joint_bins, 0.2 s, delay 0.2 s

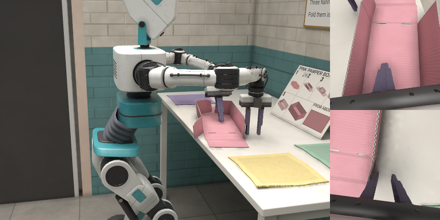R joints 97 44 -100 90 95 -85 -32, 510 -240 29, 0 0 -100, 98 -21 0, 39. L joints 90 30 -96 98 99 -60 -26, 455 -3 19, 0 -43 -90, -100 2 -1, 0. Torso joints 264. Base. Camera -202 -1582 536, 22 94 -27, 97 -22 1

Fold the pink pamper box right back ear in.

133 126 123 135 132 130 136 150 129 128 128 128 129 127 128 2 126 128 128 128
